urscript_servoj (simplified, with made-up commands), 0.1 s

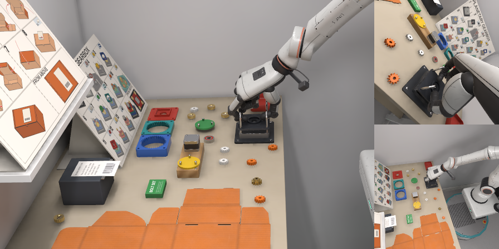R joints 37 -4 138 59 19 -113, 473 -247 843, 5 -31 -95, 99 13 1, 19, tips 24 40 155, 24 95 157, 9 64 89, -14 61 80, -32 59 72. Torso joints 405. Base. Camera 423 1433 1677, 13 -89 -44, -99 -11 -9
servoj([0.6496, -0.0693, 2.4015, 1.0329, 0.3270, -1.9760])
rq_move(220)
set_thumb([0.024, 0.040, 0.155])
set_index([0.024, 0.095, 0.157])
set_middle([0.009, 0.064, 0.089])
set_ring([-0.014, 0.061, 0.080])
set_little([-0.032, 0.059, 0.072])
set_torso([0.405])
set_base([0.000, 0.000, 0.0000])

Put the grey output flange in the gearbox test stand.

servoj([0.6498, -0.0468, 2.4152, 1.1679, 0.3100, -2.1080])
rq_move(248)
set_thumb([0.025, 0.055, 0.149])
set_index([0.027, 0.080, 0.150])
set_ring([-0.015, 0.061, 0.080])
set_little([-0.031, 0.059, 0.072])
